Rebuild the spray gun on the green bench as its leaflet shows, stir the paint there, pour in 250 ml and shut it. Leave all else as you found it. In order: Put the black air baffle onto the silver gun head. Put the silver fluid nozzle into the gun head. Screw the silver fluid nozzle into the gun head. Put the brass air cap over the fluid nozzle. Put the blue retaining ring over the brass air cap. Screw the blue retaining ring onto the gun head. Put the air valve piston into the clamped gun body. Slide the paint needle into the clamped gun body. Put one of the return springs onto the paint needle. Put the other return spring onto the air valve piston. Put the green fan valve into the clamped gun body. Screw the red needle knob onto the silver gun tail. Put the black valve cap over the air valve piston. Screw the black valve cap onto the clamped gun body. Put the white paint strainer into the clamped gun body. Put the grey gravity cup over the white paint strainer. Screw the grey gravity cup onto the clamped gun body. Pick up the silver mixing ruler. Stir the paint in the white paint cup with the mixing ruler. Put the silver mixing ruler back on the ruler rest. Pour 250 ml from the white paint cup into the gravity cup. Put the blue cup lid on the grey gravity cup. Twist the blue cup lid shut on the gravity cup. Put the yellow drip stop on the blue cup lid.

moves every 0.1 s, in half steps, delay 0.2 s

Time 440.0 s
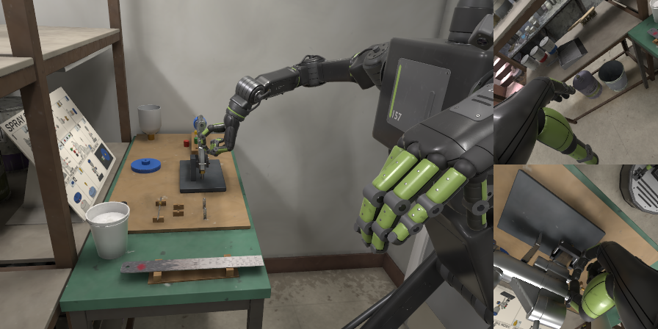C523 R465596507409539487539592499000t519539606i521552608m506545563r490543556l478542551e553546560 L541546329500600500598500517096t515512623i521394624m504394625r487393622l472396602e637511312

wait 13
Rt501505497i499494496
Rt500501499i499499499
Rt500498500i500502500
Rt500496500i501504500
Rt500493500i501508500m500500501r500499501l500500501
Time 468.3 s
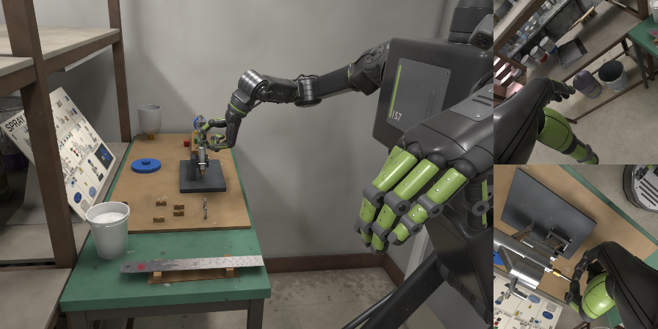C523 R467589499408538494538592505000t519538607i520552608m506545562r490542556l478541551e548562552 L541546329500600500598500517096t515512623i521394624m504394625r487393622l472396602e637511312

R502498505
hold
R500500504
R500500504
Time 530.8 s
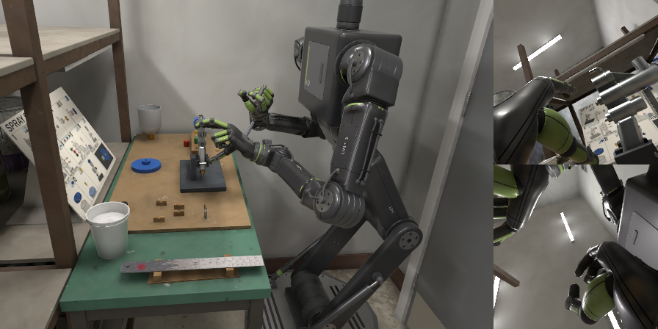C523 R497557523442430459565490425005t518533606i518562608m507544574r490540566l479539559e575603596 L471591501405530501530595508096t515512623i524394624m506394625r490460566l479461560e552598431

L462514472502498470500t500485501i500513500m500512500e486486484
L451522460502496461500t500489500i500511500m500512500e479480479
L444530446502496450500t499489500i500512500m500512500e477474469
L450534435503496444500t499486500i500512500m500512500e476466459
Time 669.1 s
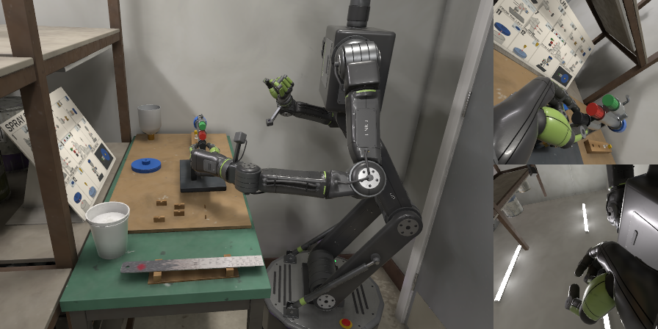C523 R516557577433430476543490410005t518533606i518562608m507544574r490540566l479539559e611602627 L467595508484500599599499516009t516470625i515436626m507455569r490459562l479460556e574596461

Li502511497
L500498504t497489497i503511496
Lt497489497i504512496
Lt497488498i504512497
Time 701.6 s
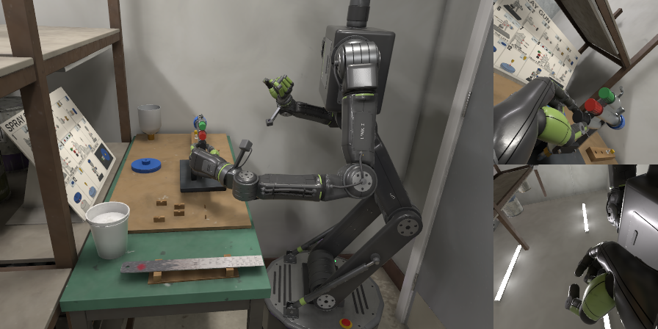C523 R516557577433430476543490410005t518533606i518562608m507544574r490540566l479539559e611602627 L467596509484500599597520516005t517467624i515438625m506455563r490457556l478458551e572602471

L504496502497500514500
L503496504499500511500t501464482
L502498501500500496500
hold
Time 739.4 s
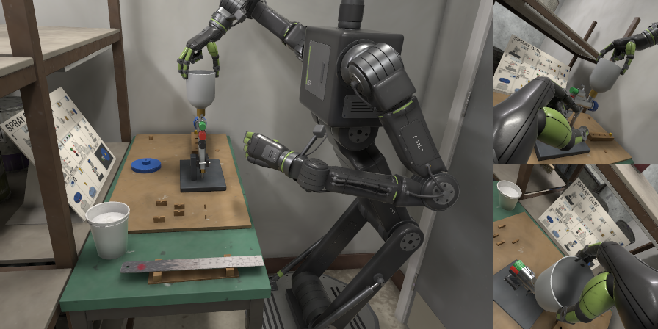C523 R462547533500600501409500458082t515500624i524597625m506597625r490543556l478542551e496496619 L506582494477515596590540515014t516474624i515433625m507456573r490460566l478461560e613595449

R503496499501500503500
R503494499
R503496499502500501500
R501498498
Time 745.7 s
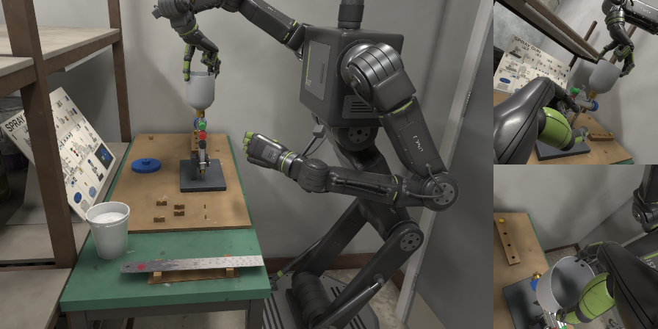C523 R462548533497600501571502570082t515499624i523597625m506596625r490543556l478542551e483490575 L506582494477515596590540515014t516474624i515433625m507456573r490460566l478461560e613595449

R504498502499540502500
R504498502499540502500
R504498502499530502500t501518500i499491501
R504498502499514502500
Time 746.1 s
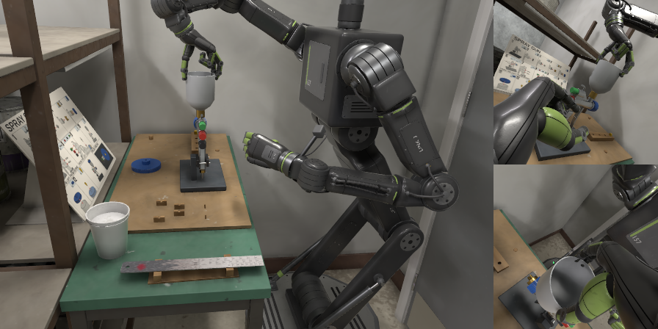C523 R462548533497600501586502550082t515499624i523596625m506596625r490543556l478542551e482491578 L506582494477515596590540515014t516474624i515433625m507456573r490460566l478461560e613595449

R503498504499504502500
hold
hold
Rt501509501i500496501m500496500
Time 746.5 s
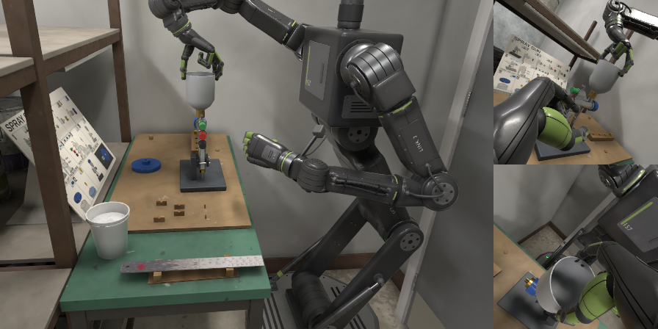C523 R462548533497600502594502534082t514499624i523596625m506596625r490543556l478542551e482491580 L506582494477515596590540515014t516474624i515433625m507456573r490460566l478461560e613595449

R504498502t501500500i499500500m500499500
Rt500498500i500502500m500502500
Rt500496500i500504500m500504500
Rt500490499i500509499m500511500r500499502l500499501
Rt501489498m500509500r500496504l501497503
Rt501494499r500499505l501498505
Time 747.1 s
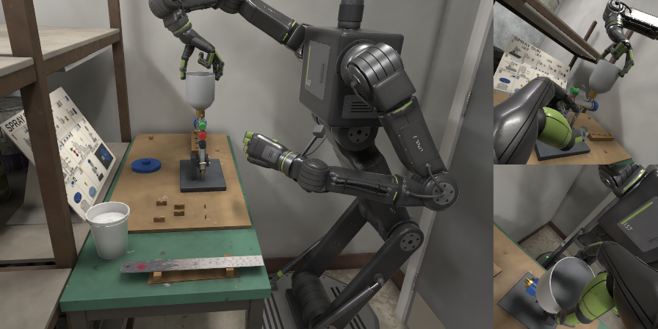C523 R462548533497600502594502534088t514495624i523599625m506598625r490543556l478542551e482491580 L506582494477515596590540515014t516474624i515433625m507456573r490460566l478461560e613595449

Rt501500500m501501500r500499503
Rr500501505l500500502
Rl500500502
R502498501500476500500
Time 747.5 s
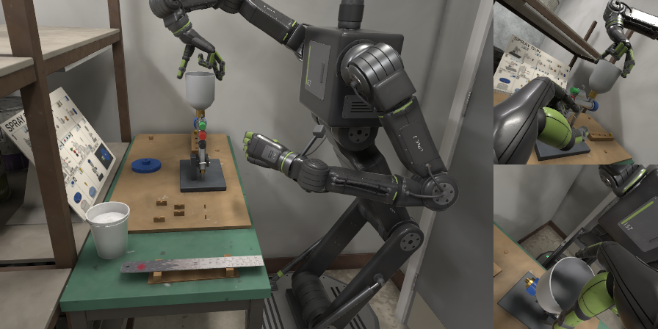C523 R462548533496600501594503534096t515486622i523606624m506607625r490541561l479539555e482491580 L506582494477515596590540515014t516474624i515433625m507456573r490460566l478461560e613595449

R501500503503434499500r500500502l500500502e504488469
R502500501503402499500e512474461
R503496499503392499500r500499501l501500502
R502496501504392497500r500499501e515474487
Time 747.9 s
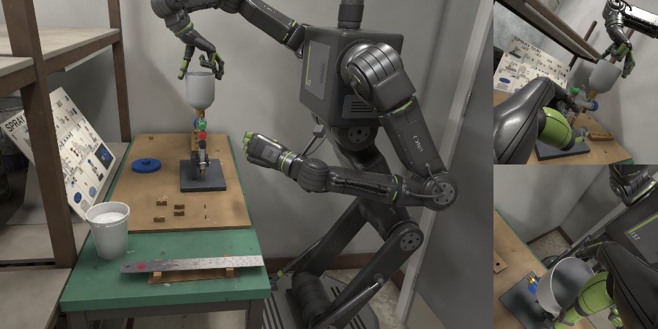C523 R462549534496600501584502554096t516487623i523606624m507607625r490541564l478539557e483490577 L506582494477515596590540515014t516474624i515433625m507456573r490460566l478461560e613595449

R501498503504392497500e524464496
R501498503503392499500e535452506
R504498502503392499500e532458525
R504498502504392497500
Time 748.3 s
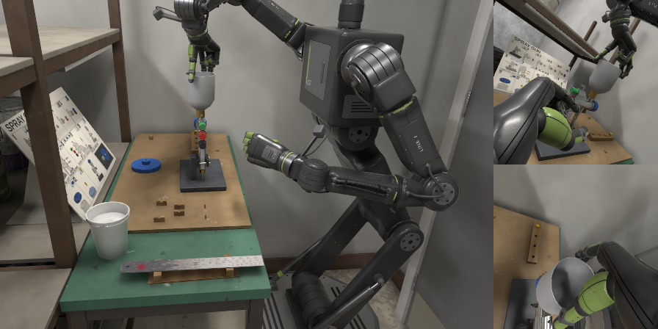C523 R461548533497600501519500598096t516487623i523606624m507607625r490540566l479539559e486484574 L506582494477515596590540515014t516474624i515433625m507456573r490460566l478461560e613595449

R502498501504392497500e515492563
R499498502501392498500
R501498503501392498500
R502500501503392499500
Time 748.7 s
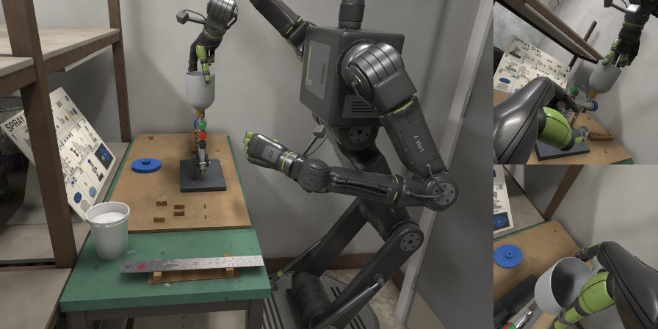C523 R462549533498600501442498582096t516487623i523606624m507607625r490540566l479539559e491479583 L506582494477515596590540515014t516474624i515433625m507456573r490460566l478461560e613595449

R503500499503392499500
R503498499504392497500
R502498501502392496500
R501498503501416498500
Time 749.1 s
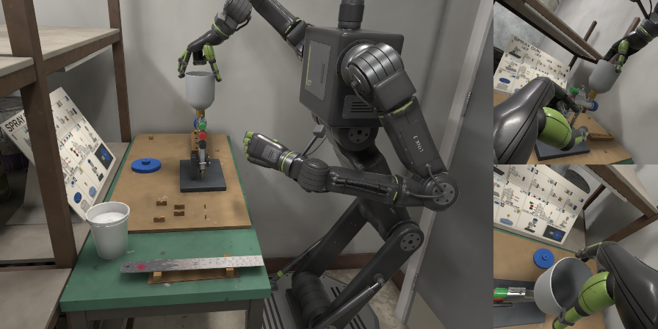C523 R462548533498600502401498515096t516487623i523606624m507607625r490540566l479539559e494484603 L506582494477515596590540515014t516474624i515433625m507456573r490460566l478461560e613595449

R501498503500460500500e513522538
hold
R500500496498500499500
R501500498
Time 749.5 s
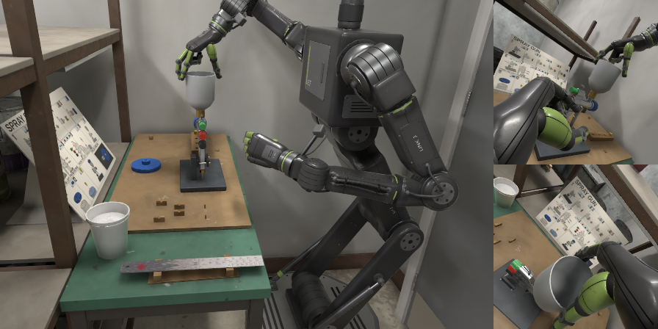C523 R462548534497600502409499458096t516487623i523606624m507607625r490540566l479539559e497494618 L506582494477516596590540515014t516474624i515433625m507456573r490460566l478461560e613595449

R500498500
Rt499508501i500495501m500494500
hold
Rt500507501i501495500m500494500
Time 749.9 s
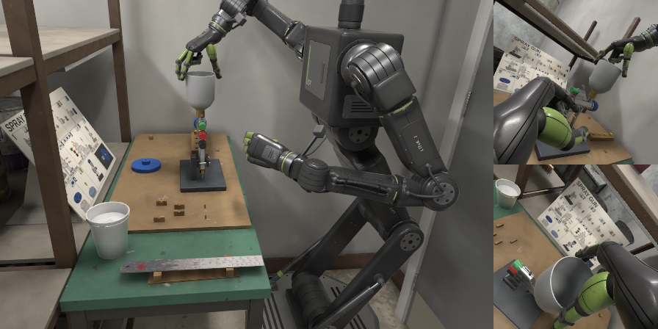C523 R462548533498600502409499458096t516487623i523606624m507607625r490540566l479539559e497494619 L506582494477515596590540515014t516474624i515433625m507456573r490460566l478461560e613595449

Rt500501501i501502499m500494500
Rt500501502m500494500
Ri500503499m500494500
Rm500494500
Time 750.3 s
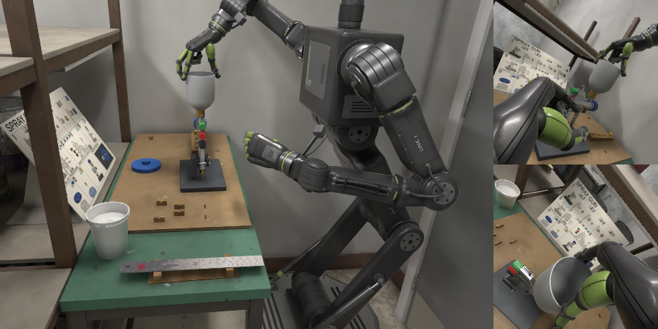C523 R462548533498600502409499458095t515490622i524601626m506599625r490540566l479539559e497494619 L506582494477515596590540515014t516474624i515433625m507456573r490460566l478461560e613595449

Rt500504501i500501500m500498501
Rt500510502i500498500m500496500r500500498l500500499
Rt500510502i500497501m500495500r500500497l500500497
R502500501500508500500t500510502i500496501m500492500
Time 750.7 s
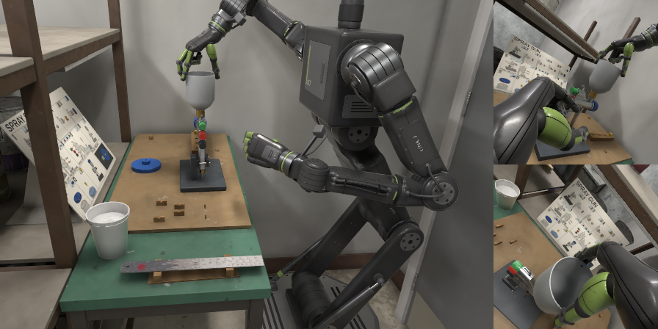C523 R462548533498600502409499458091t515493624i524602626m506595625r490540566l479539559e497494619 L506582494477515596590540515014t516474624i515433625m507456573r490460566l478461560e613595449

R500500500500524500500t500510502i500496501m500490500r500500497l501500497
R500500500500536500500t500511502i499495501r500500497
R501500498500540500500t500512502m499489500l501501498
R501500498500540500500t501514502i499496501r500500497l500501498
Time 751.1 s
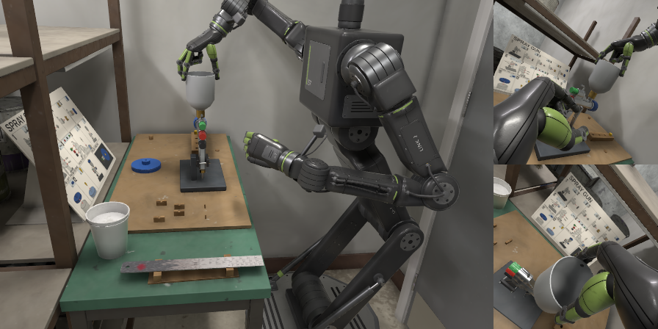C523 R462548533498600502405498468087t515495625i524599626m507595625r490540562l479539556e497493617 L506582494477515596590540515014t516474624i515433625m507456573r490460566l478461560e613595449

R500500500500540500500
R500498500500540500500t502514502m500488500r500501497l500500498
R500500500502540501500
R498500499501540503500
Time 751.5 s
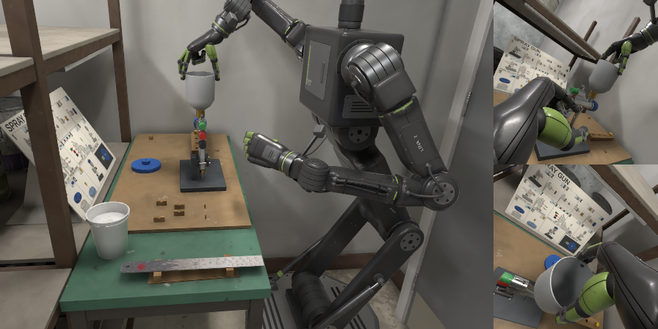C523 R462548533498600501400498497086t515496625i523598626m506595625r490540559l479540553e495488610 L506582494477515596590540515014t516474624i515433625m507456573r490460566l478461560e613595449

R498498499499540502500r499501499l500501499
R500498500498538499500
R500500500500538500500
R498500499500540500500m500489499r500501499l500501499
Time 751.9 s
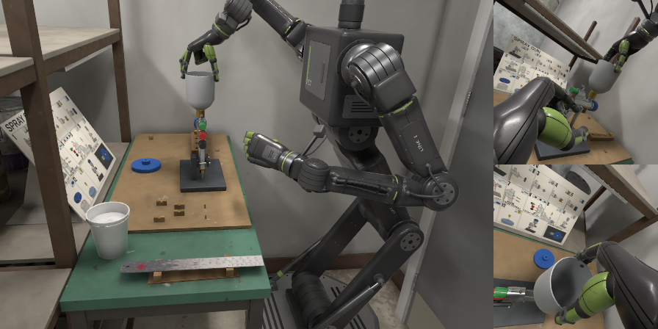C523 R462548533498600502404497527086t515495625i523598627m506594625r490541557l479541552e492485601 L506582494477515596590540515014t516474624i515433625m507456573r490460566l478461560e613595449

R498498499500540500500
R498498499499540502500
R498500499499540502500
R498498499500538500500
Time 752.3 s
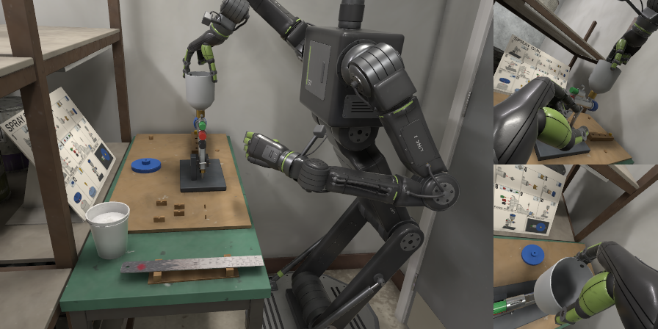C523 R462548533498600502415497553085t514495625i523598627m506594625r490542556l478542551e491483593 L506582494477515596590540515014t516474624i515433625m507456573r490460566l478461560e613595449

R500498500500538500500
R498498499499540502500
R498498499499540502500
R500498500499540502500
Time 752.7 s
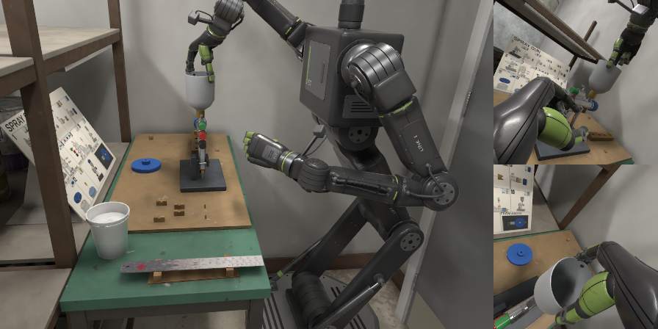C523 R462548533498600502434497575085t514495625i523598627m506594625r490542556l478542551e489482586 L506582494477515596590540515014t516474624i515433625m507456573r490460566l478461560e613595449

R500498500498540499500
R498498499498540499500
R498498499499538502500
R500498500499538502500
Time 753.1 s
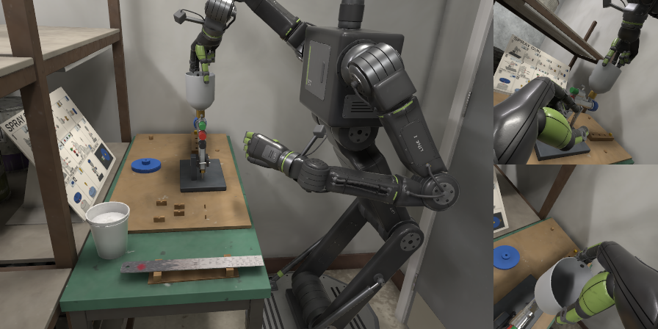C523 R462548533498600502459498591085t514496625i523598627m506595625r490542556l478542551e488482581 L506582494477515596590540515014t516474624i515433625m507456573r490460566l478461560e613595449

R500498500500540500500t504514502r500501499
R497498501500540500500
R497498501497540501500
R499498502497540501500
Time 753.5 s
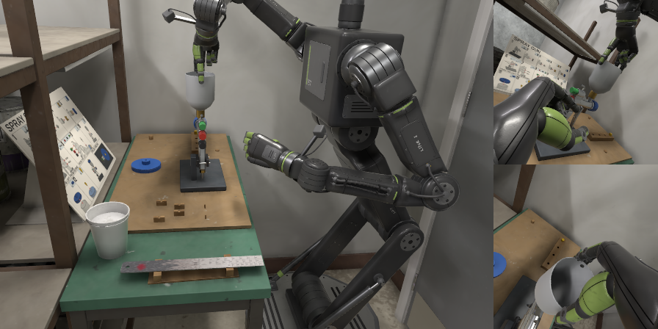C523 R462548533498600503487497599085t514496625i523598627m506595625r490543556l478542551e487483576 L506582494477515596590540515014t516474624i515433625m507456573r490460566l478461560e613595449

R499498502499540502500
R497498501499540502500
R499498502497540501500
R499498502497538501500
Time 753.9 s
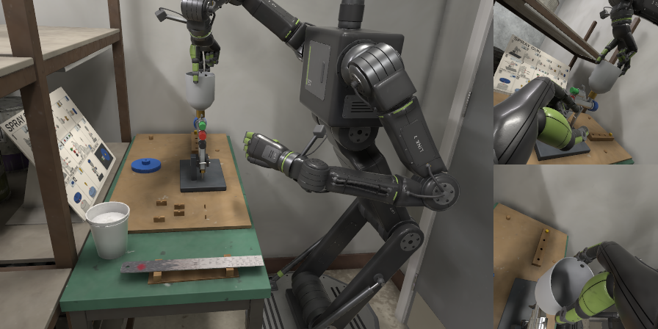C523 R462548533497600503513498599085t515496625i523598627m506595625r490543556l478542551e486485573 L506582494477515596590540515014t516474624i515433625m507456573r490460566l478461560e613595449

R499498502497538501500
R499498502497540501500
R498498504497540501500
R498498504497540501500
